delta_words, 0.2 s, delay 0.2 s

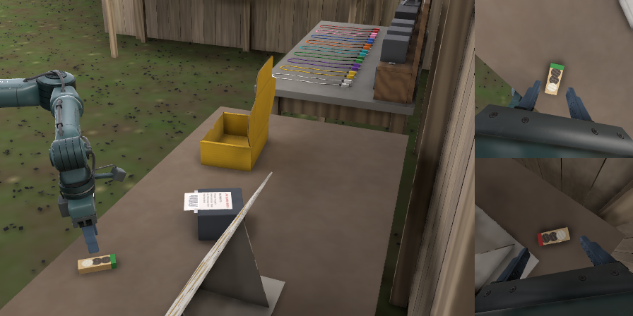R 8 674 408, 42 88 24, 50 0 -87, 99. L -304 671 885, 9 100 2, 28 0 -96, 51. Base. Camera 747, 0 47 88, 100 -1 0

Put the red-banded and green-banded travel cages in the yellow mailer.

R right 5 down 4 away 5 tipright 1 L right 0 B500500500
